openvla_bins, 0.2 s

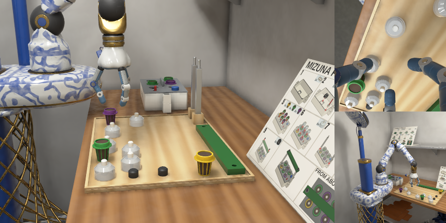R -145 -37 1036, 1 96 28, 100 -3 9, 58, tips 0 -37 146, 32 19 147, -33 18 147. Base. Camera 394, 0 -96 -28

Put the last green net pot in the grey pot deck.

122 143 94 128 128 128 105 128 128 128 128 128 128 128 128 128 128 128 128
